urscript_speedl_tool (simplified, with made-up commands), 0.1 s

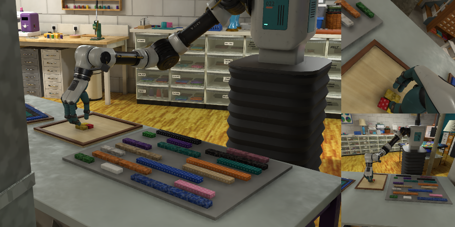R -312 430 1458, 15 97 18, -61 23 -76, 27, tips 15 26 125, 24 68 126, 6 68 126, -10 41 64, -22 40 57. Base. Camera 1316, 0 27 96, 100 0 0

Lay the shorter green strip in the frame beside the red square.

speedl(in_tool([0.144, -0.063, -0.033, -0.20, 0.03, -0.01]), a=5)
rq_move(184)
set_thumb([0.000, 0.000, 0.000])
set_index([0.000, 0.000, 0.000])
set_middle([0.000, 0.000, 0.000])
set_ring([0.000, 0.000, 0.000])
set_little([0.000, 0.000, 0.000])
set_base([0.000, 0.000, 0.00])
